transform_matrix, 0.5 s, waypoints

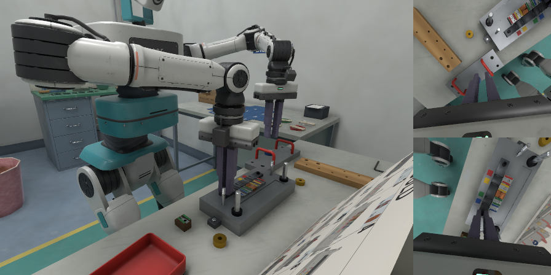R 473 -112 56, 0 0 -100, 100 5 0, 8. L 478 180 119, 1 0 -100, -64 -77 0, 18. Base. Camera 699 -528 344, -53 78 -32, 82 57 1
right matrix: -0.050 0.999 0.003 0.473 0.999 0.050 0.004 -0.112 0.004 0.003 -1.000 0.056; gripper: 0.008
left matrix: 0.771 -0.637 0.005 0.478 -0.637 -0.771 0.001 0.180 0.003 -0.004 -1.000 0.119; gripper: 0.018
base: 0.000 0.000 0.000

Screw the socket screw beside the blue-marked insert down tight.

right matrix: -0.141 0.990 0.002 0.474 0.990 0.141 0.005 -0.113 0.005 0.002 -1.000 0.055; gripper: 0.018
left matrix: 0.771 -0.637 0.005 0.478 -0.637 -0.771 0.002 0.180 0.002 -0.004 -1.000 0.119
